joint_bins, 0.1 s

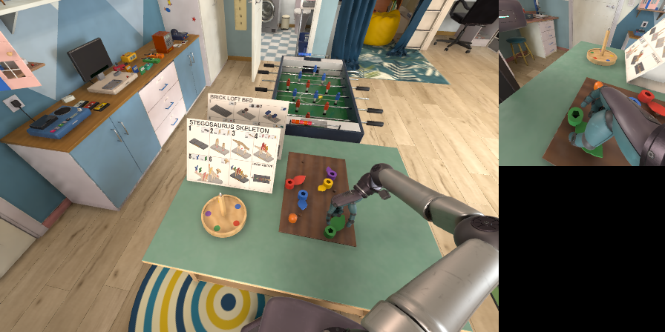R joints 36 80 54 67 -23 87 -82, 486 -8 71, -49 -11 -87, -22 98 0, 38, tips 15 11 124, 15 83 125, 6 44 74, -10 40 66, -21 39 59. Torso joints 683. Base. Camera 6 170 811, 63 24 -74, 36 -93 0

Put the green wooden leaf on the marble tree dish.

128 130 127 133 127 122 129 84 128 133 128 128 123 128 128 128 128 128 128 128 128 128 128 128 128 128 128
